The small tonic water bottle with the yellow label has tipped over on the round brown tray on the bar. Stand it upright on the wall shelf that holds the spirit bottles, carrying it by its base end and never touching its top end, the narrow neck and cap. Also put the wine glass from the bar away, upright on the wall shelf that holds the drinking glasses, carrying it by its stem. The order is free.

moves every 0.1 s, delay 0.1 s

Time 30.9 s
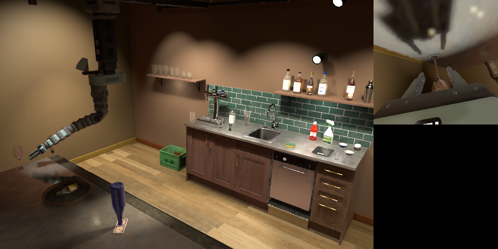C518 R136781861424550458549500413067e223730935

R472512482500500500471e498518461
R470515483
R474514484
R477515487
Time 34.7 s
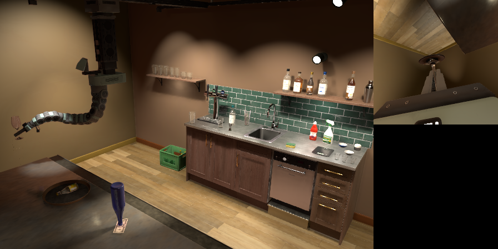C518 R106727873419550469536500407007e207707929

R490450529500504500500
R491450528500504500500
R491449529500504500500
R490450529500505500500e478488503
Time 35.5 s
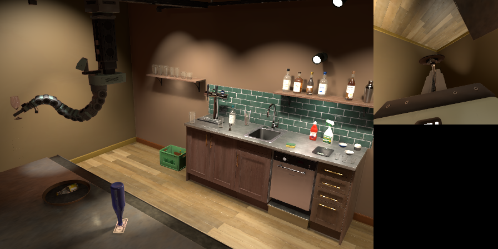C518 R099686896416550478525500403007e196686936

R492449527500505501500
R492451527500504500500
R492453525500504500500
R494459522500504500500
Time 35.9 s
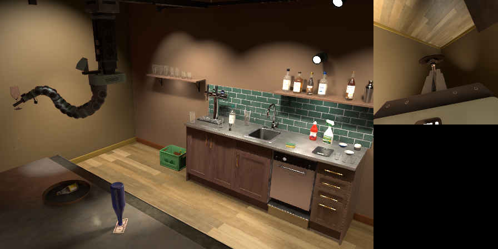C518 R096665907415550483520500402007e192671937

R496470517501503500500
R497479512
R498490506500501500500
hold
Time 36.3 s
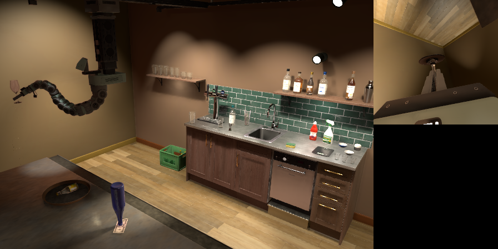C518 R094654914415550486516500401007e190660934

hold
hold
B499500499
B497498495
B494494490
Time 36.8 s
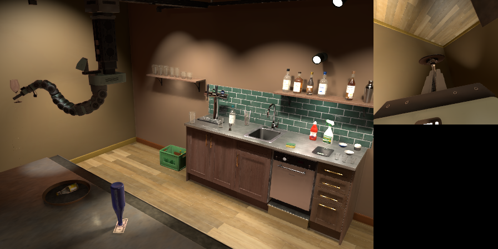C518 R094654915415550486516500401007e190660934

B491490484
B488486479
B485483473
B482481468
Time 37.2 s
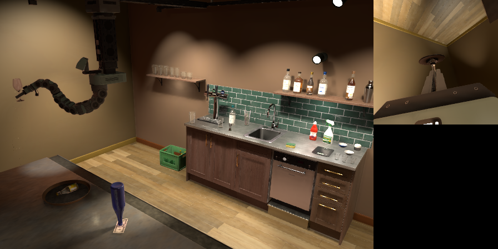C518 R092654933414550491511500401007e189660945

B479478463
B476475459
B473472454
B470470450
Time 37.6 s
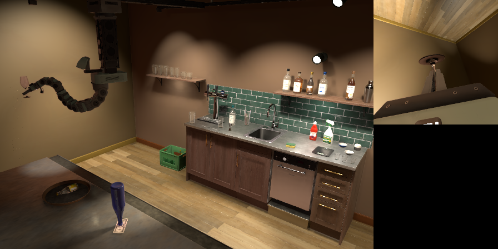C518 R090653972413550501499500400007e187660971

B467467445
B465465441
B463463437
B460461434
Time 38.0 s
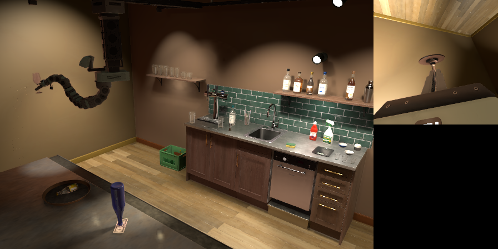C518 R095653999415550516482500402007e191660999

B458459430
B456458427
B455456425
B453454423
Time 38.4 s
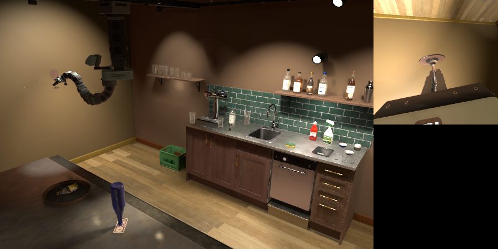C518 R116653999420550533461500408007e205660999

B452453420
B450453418
B449452416
B449451415
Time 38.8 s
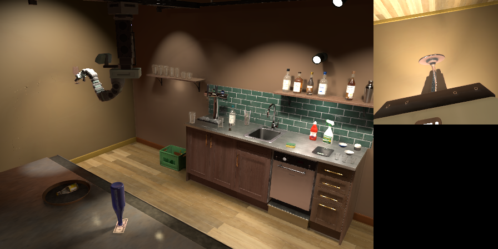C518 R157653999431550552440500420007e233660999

B449451415
B448451415
R500500499501501500500 B447450414
B448450414
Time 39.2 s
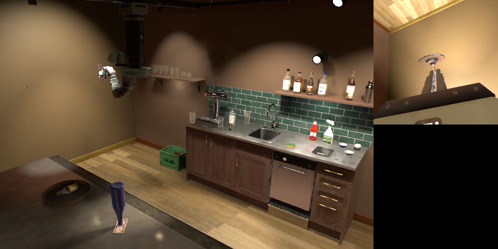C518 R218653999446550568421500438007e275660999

B449451415
B449452416
B450452418
B451453419
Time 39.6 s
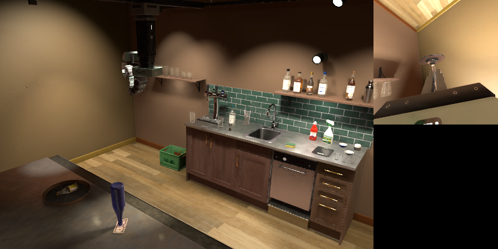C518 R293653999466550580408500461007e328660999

B452454421
B454455423
B456456426
B457458429
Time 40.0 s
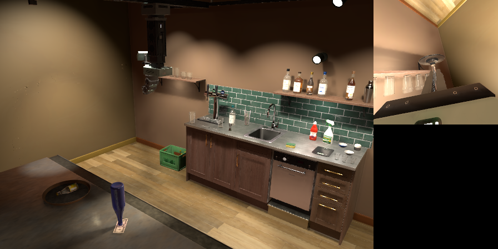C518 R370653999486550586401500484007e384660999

B459460432
B461462435
B464464438
B466466442
